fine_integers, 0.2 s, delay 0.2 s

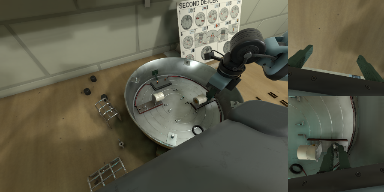R 344 -403 42, 1 0 -100, 26 -97 1, 14. L 342 412 149, 0 -1 -100, 0 -100 1, 110. Base. Head -26 52. Camera 192 -32 414, 56 -27 -78, -43 -90 0
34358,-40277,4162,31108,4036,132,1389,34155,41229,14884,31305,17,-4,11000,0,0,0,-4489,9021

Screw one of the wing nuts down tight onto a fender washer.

34496,-40234,4067,31124,4041,65,32,34220,41182,14903,31309,17,-12,11000,-11,-6,0,-4473,9016
